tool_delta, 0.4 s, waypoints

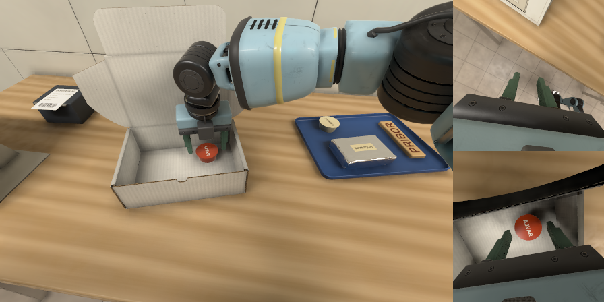R -49 355 373, -2 99 14, 99 0 16, 72. L -487 253 20, -4 94 35, 99 -1 16, 36. Base. Head -10 45. Camera 1201, 0 71 71, 100 0 0

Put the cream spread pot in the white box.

R501530420 L500500500 B500500500
